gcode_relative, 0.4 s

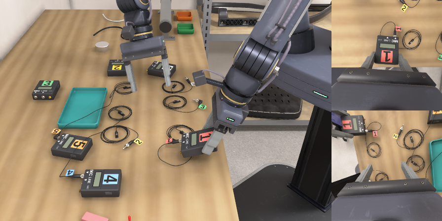R 488 -251 106, 8 41 -91, 71 -67 -23, 84. L 488 -26 66, 27 -24 -93, -67 -74 0, 64. Camera 943 403 586, -50 -64 -58, -79 61 0

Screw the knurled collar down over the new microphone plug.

T1 G91 G1 X1.1 Y-10.4 Z-0.8 A0.0 B-0.8 C-7.8 S84.2
T2 G91 G1 X2.1 Y0.0 Z-9.9 A-4.4 B-4.6 C2.0 S53.9
